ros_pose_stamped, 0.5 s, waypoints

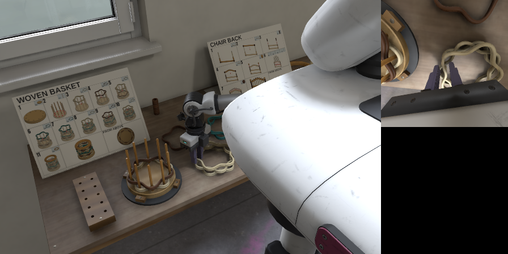R 708 -9 41, -1 0 -100, 37 -93 0, 23. Base. Camera -59 389 813, 72 -36 -59, -47 -88 -5
pose: {position: {x: 0.7080, y: -0.0087, z: 0.0411}, orientation: {x: -0.982, y: -0.189, z: 0.004, w: 0.000}}
gripper: {position: 0.0230}
base: {forward: 0.0000, left: 0.0000, turn_left: 0.000}

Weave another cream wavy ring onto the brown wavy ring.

pose: {position: {x: 0.7080, y: -0.0089, z: 0.0412}, orientation: {x: -0.982, y: -0.187, z: 0.004, w: 0.000}}
gripper: {position: 0.0000}
